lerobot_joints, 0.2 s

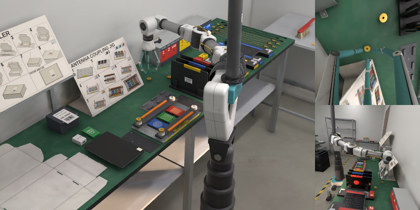R joints 80 54 -72 33 -101 88 38, 624 -606 58, 0 0 -100, -49 87 0, 36, tips 0 -25 199, 21 12 200, -21 12 200. Torso joints 338. Base. Camera -358 1534 1368, 33 -77 -55, -92 -40 0
{"j1.pos": 80.1, "j2.pos": 54.4, "j3.pos": -71.7, "j4.pos": 33.2, "j5.pos": -101.1, "j6.pos": 88.0, "j7.pos": 38.5, "grip.pos": 20, "thumb_x.pos": 0.0, "thumb_y.pos": -24.5, "thumb_z.pos": 199.3, "index_x.pos": 21.0, "index_y.pos": 11.7, "index_z.pos": 199.7, "middle_x.pos": -21.0, "middle_y.pos": 12.1, "middle_z.pos": 199.7, "t1.pos": 337.9, "forward.pos": 0.0, "left.pos": 0.0, "turn_left.pos": 0.0}

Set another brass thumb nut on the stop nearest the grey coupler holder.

{"j1.pos": 78.8, "j2.pos": 53.8, "j3.pos": -71.6, "j4.pos": 32.1, "j5.pos": -100.8, "j6.pos": 86.6, "j7.pos": 38.0, "grip.pos": 21, "thumb_x.pos": 0.0, "thumb_y.pos": -24.6, "thumb_z.pos": 199.3, "index_x.pos": 21.2, "index_y.pos": 11.9, "index_z.pos": 199.8, "middle_x.pos": -20.9, "middle_y.pos": 12.7, "middle_z.pos": 199.8, "t1.pos": 337.9, "forward.pos": 0.0, "left.pos": 0.1, "turn_left.pos": 0.0}
